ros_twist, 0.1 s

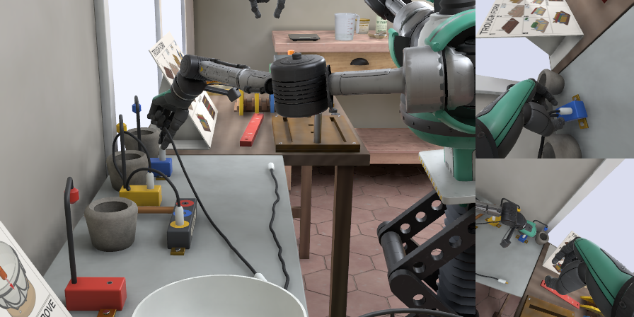R 414 -267 1217, 0 0 -100, 100 0 0, 15, tips 15 26 125, 15 69 126, 7 43 74, -10 40 66, -21 39 60. L 647 -159 932, 38 15 -91, -37 93 0, 15, tips 15 -26 124, 15 -68 125, 6 -44 73, -9 -40 66, -22 -40 59. Base. Camera 321 1241 1343, 10 -95 -30, -99 -11 -1

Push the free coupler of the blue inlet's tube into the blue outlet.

right_twist: {linear: {x: 0.000, y: 0.000, z: 0.000}, angular: {x: 0.00, y: 0.00, z: 0.00}}
right_gripper: {position: 0.015}
right_thumb: {thumb_x: 0.000, thumb_y: 0.000, thumb_z: 0.000}
right_index: {index_x: 0.000, index_y: 0.000, index_z: 0.000}
right_middle: {middle_x: 0.000, middle_y: 0.000, middle_z: 0.000}
right_ring: {ring_x: 0.000, ring_y: 0.000, ring_z: 0.000}
right_little: {little_x: 0.000, little_y: 0.000, little_z: 0.000}
left_twist: {linear: {x: -0.095, y: -0.040, z: 0.078}, angular: {x: 0.00, y: 0.00, z: 0.00}}
left_gripper: {position: 0.015}
left_thumb: {thumb_x: 0.000, thumb_y: 0.000, thumb_z: 0.000}
left_index: {index_x: 0.000, index_y: 0.000, index_z: 0.000}
left_middle: {middle_x: 0.000, middle_y: 0.000, middle_z: 0.000}
left_ring: {ring_x: 0.000, ring_y: 0.000, ring_z: 0.000}
left_little: {little_x: 0.000, little_y: 0.000, little_z: 0.000}
cmd_vel: {linear: {x: 0.000, y: 0.000}, angular: {z: 0.00}}
